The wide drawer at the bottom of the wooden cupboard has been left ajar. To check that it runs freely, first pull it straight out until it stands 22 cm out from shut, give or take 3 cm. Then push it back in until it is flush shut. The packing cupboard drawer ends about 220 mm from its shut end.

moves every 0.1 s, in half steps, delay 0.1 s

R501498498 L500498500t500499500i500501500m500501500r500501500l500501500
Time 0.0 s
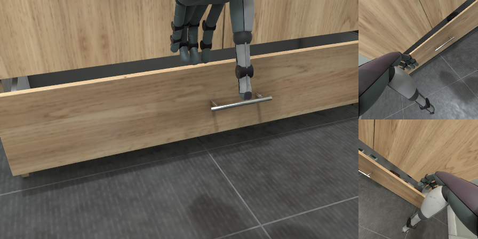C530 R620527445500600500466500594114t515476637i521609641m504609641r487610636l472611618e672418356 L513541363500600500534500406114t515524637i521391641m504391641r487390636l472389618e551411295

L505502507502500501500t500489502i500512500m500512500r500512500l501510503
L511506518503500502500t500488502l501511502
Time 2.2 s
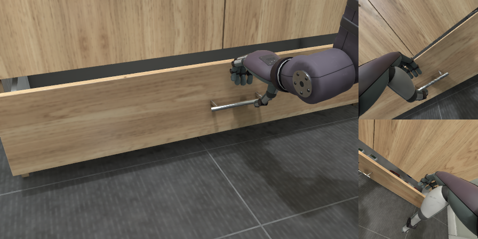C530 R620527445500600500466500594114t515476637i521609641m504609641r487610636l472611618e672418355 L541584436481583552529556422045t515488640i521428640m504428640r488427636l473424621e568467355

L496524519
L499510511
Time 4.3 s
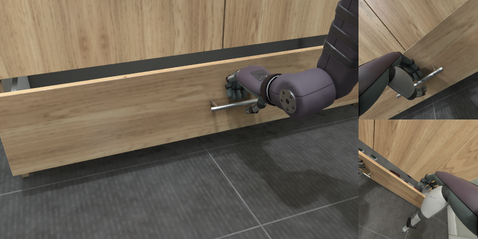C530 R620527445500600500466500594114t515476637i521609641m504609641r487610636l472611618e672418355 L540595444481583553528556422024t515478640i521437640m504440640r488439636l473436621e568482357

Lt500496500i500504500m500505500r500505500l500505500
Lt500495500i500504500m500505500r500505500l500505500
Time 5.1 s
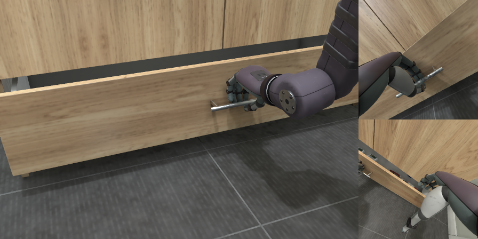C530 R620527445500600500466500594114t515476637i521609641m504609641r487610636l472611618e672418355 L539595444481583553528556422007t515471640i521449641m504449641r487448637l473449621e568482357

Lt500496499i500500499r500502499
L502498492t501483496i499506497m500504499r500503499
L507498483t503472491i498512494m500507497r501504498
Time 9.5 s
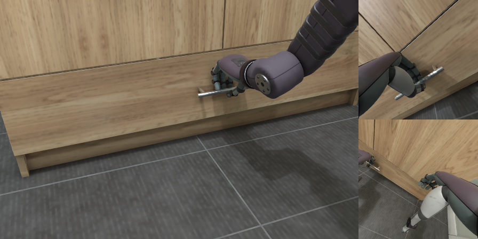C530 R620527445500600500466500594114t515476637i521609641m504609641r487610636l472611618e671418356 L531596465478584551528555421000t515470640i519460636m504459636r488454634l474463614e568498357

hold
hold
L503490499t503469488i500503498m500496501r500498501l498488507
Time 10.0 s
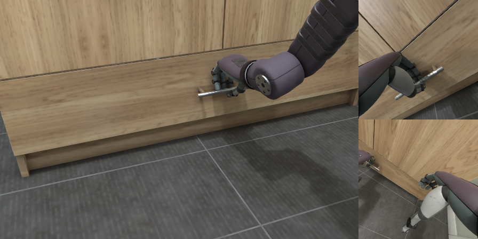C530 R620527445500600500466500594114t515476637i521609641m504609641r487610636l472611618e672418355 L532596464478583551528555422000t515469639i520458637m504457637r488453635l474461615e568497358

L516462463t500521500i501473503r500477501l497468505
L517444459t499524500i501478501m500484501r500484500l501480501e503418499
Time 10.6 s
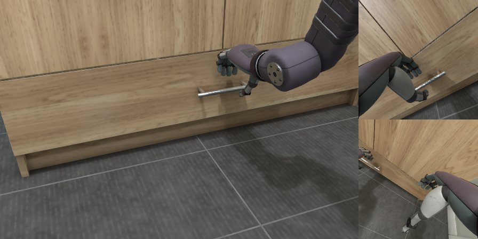C530 R620527445500600500466500594114t515476637i521609641m504609641r487610636l472611618e672418355 L536585453481583553528556422047t515490639i521427640m504428640r488427636l473425621e568480357

R499498502 L532432412
L526448425
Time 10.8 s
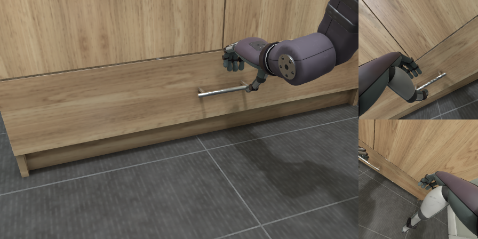C530 R620527445500600500466500594114t515476637i521609641m504609641r487610636l472611618e672418355 L539578446481583553528556422046t515489639i521427640m504428640r488427636l473424621e568470356

L521462443
L514478464
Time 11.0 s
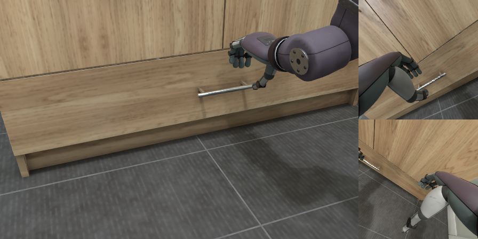C530 R620527445500600500466500594114t515476637i521609641m504609641r487610636l472611618e672418355 L541574440481583553528556422046t515489639i521427640m504428640r488427636l473424621e569463354

R501498498
hold
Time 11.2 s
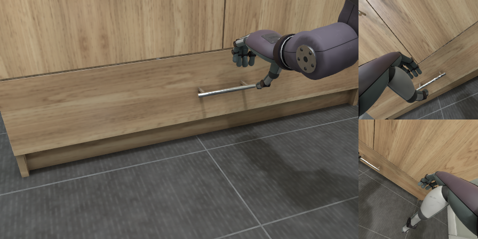C530 R620527445500600500466500594114t515476637i521609641m504609641r487610636l472611618e672419355 L542573437481583553528556422046t515489639i521427640m504428640r488427636l473424621e569459352

hold
hold
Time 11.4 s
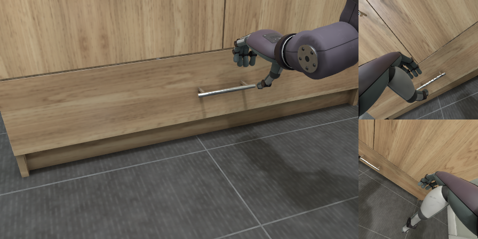C530 R620527445500600500466500594114t515476637i521609641m504609641r487610636l472611618e672418355 L542572437481583553528556422046t515489639i521427640m504428640r488427636l473424621e569459352

hold
hold
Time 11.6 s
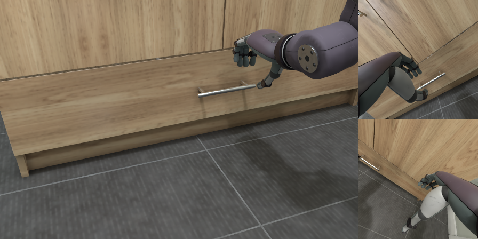C530 R620527445500600500466500594114t515476637i521609641m504609641r487610636l472611618e672418355 L542572437481583553528556422046t515489639i521427640m504428640r488427636l473424621e569459352

hold
hold
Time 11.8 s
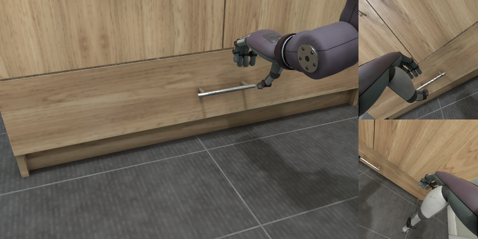C530 R620527445500600500466500594114t515476637i521609641m504609641r487610636l472611618e672418355 L542572437481583553528556422046t515489639i521427640m504428640r488427636l473424621e569459352

hold
hold
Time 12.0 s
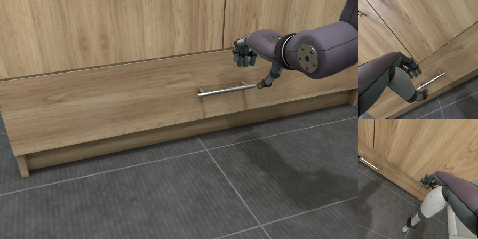C530 R620527445500600500466500594114t515476637i521609641m504609641r487610636l472611618e672418355 L542572437481583553528556422046t515489639i521427640m504428640r488427636l473424621e569459352

hold
hold
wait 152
done
